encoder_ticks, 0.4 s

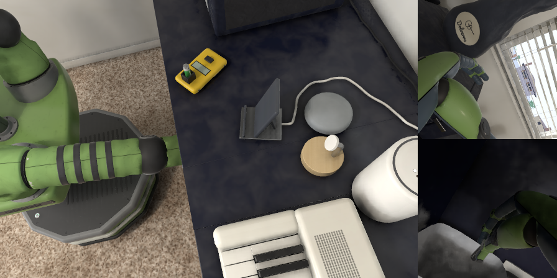R joints 7 100 14 37 -16 -27 -25, 946 -95 403, 59 9 -81, 79 14 59, 9, tips 15 30 147, 23 53 143, 5 54 144. L joints -19 -10 -3 119 -20 -10 101, 593 127 1196, 53 -85 8, -84 -51 18, 118, tips 15 27 141, 23 -110 144, 6 -110 144. Torso joints 226. Camera 619 -559 1446, -2 42 -91, 97 -20 -11
2132,3188,2210,2465,1866,1744,1768,9,15,30,147,23,53,143,5,54,144,1835,1931,2018,3406,1815,1933,3201,118,15,27,141,23,-110,144,6,-110,144,226

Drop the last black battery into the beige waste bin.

2132,3188,2210,2465,1866,1744,1768,11,15,29,147,23,55,143,5,55,144,1835,1931,2018,3406,1815,1933,3201,118,15,27,141,23,-110,144,6,-110,144,226
